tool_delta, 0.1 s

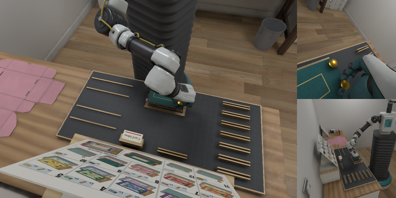R 115 651 395, -1 100 0, 97 1 26, 17, tips 15 28 124, 24 58 126, 6 62 126, -10 41 64, -21 40 58. Base. Camera 725, -2 85 53, 100 3 0

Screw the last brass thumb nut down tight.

R499500500500500549484t502518494i498490496m499490495r500500497l501500498 B500500500
